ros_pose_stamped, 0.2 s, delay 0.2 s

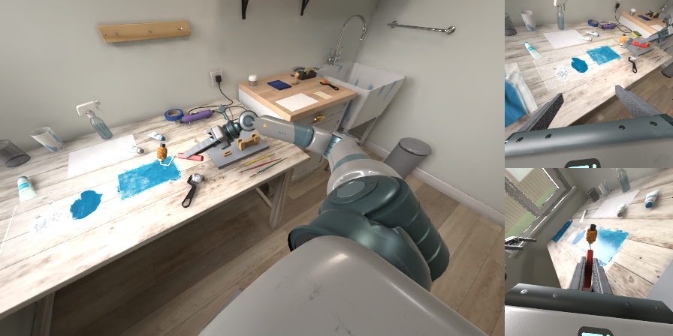R 626 -216 121, 44 79 -42, 42 -60 -69, 17. L 563 358 185, 45 -63 -63, -62 -73 30, 128. Base. Camera 112 -55 550, 50 -48 -72, -69 -72 0
right_pose: {position: {x: 0.6256, y: -0.2160, z: 0.1215}, orientation: {x: -0.839, y: -0.087, z: -0.308, w: 0.441}}
right_gripper: {position: 0.0167}
left_pose: {position: {x: 0.5632, y: 0.3584, z: 0.1848}, orientation: {x: 0.868, y: -0.251, z: 0.335, w: 0.268}}
left_gripper: {position: 0.1280}
base: {forward: 0.0000, left: 0.0000, turn_left: 0.000}

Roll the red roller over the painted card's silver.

right_pose: {position: {x: 0.6323, y: -0.1011, z: 0.1285}, orientation: {x: -0.831, y: 0.124, z: -0.264, w: 0.474}}
right_gripper: {position: 0.0000}
base: {forward: 0.0002, left: 0.0002, turn_left: 0.000}
